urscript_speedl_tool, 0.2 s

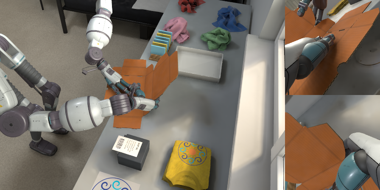R 25 1007 902, 7 33 94, 79 56 -26, 89, tips 22 3 153, 30 113 154, 6 112 155. L -135 1146 1025, 26 96 -9, -78 26 56, 36, tips 73 -128 92, 38 -178 119, 6 -190 125. Base. Camera 1830, 0 75 66, 100 0 0

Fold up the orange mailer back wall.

speedl(in_tool([-0.070, -0.070, -0.001, -0.11, -0.15, -0.96]), a=5) # right
rq_move(67) # right
set_thumb([0.000, 0.000, 0.000]) # right
set_index([0.000, 0.000, 0.000]) # right
set_middle([-0.004, 0.005, 0.000]) # right
speedl(in_tool([0.000, 0.000, 0.000, 0.00, 0.00, 0.00]), a=5) # left
rq_move(210) # left
set_thumb([0.000, 0.000, 0.000]) # left
set_index([0.000, 0.000, 0.000]) # left
set_middle([0.000, 0.000, 0.000]) # left
set_base([0.000, 0.000, 0.00])
